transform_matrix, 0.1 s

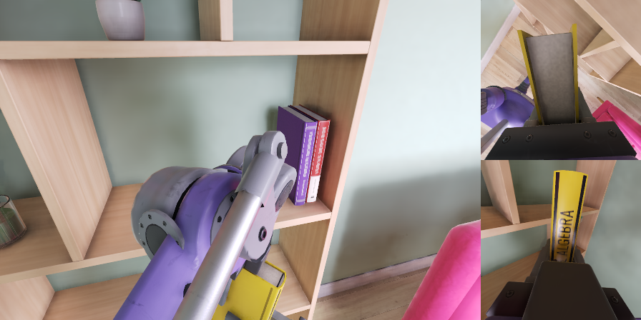R 339 -85 894, 70 70 14, -71 71 0, 32. L 354 -70 938, 15 15 -98, 71 -71 0, 32. Head -15 27. Camera 97 -24 1321, 86 -23 -46, -26 -97 0
right matrix: 0.101 -0.707 0.700 0.339 0.099 0.707 0.700 -0.085 -0.990 -0.001 0.142 0.894; gripper: 0.032
left matrix: 0.692 0.707 0.147 0.354 0.691 -0.708 0.148 -0.070 0.209 -0.001 -0.978 0.938; gripper: 0.032
head: -0.262 0.473

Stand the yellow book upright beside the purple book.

right gripper: 0.022
left matrix: 0.692 0.707 0.148 0.354 0.691 -0.708 0.149 -0.070 0.210 0.000 -0.978 0.938; gripper: 0.060
